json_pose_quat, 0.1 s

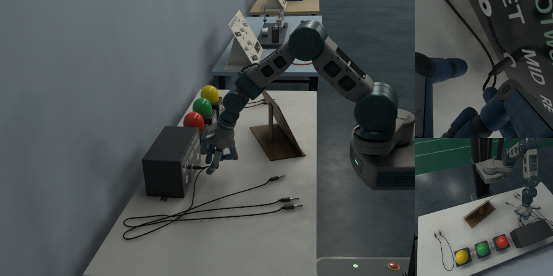R 642 -3 68, 39 -12 -91, 13 -98 18, 34, tips 0 -41 158, -24 0 99, 0 12 158, -21 0 125. Base. Camera 486 1364 833, 10 -89 -44, -99 -8 -6
{"arm": {"position": [0.642, -0.003, 0.068], "rotation": [0.075, 0.975, 0.080, 0.193], "gripper": 0.034, "thumb": [0.000, -0.041, 0.158], "index": [-0.024, 0.000, 0.099], "middle": [0.000, 0.012, 0.158], "ring": [-0.021, 0.000, 0.125]}, "base": [0.000, 0.000, 0.000]}

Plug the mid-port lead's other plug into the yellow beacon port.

{"arm": {"position": [0.632, 0.001, 0.077], "rotation": [0.110, 0.959, 0.203, 0.166], "gripper": 0.033, "ring": [-0.020, 0.000, 0.125]}, "base": [0.000, 0.000, -0.001]}
